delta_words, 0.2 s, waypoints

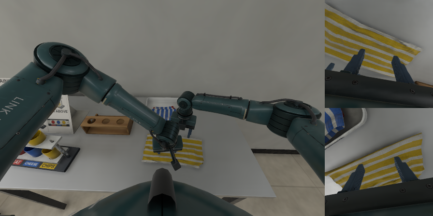R 95 520 368, -1 100 -5, 95 -1 -30, 68. L 21 515 270, 2 97 23, -100 3 -7, 62. Base. Head 0 43. Camera 583, 0 68 73, 100 0 0

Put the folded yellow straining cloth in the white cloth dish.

R left 15 down 4 away 5 ccw 5 close 2 L right 16 down 4 away 3 tipnear 1 cw 5 tipleft 1 B500501500 E501500
